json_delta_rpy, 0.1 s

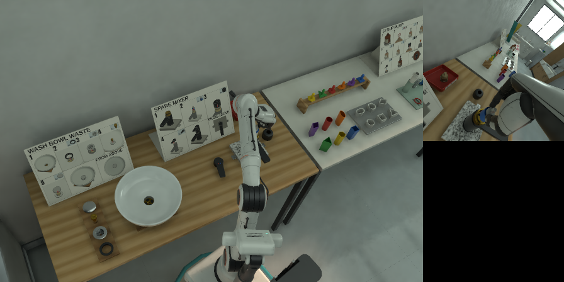R 475 -446 216, 1 0 -100, -15 -99 0, 7, tips 22 46 176, 23 84 178, 9 64 89, -14 61 79, -31 59 72. Base. Camera -216 595 1752, 40 -43 -81, -62 -78 11

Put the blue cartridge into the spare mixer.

{"arm": {"position": {"x": 0.3, "y": -0.5, "z": -0.8}, "grip": 0.00}}
